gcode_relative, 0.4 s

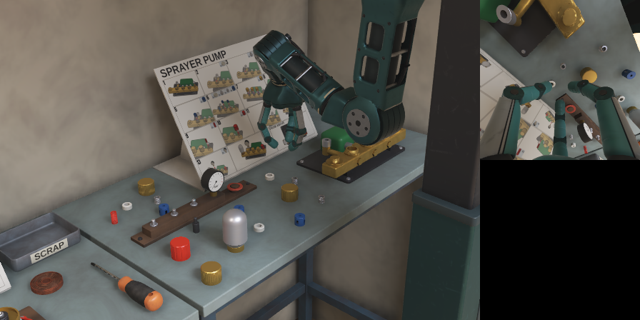R 383 -59 107, 0 0 -100, -40 91 0, 32, tips 0 -24 152, 21 12 153, -21 12 153. Base. Camera -550 897 707, 68 -59 -44, -67 -74 -3

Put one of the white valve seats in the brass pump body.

G91 G1 X18.2 Y5.7 Z-19.3 A0.1 B0.0 C-15.8 S31.8
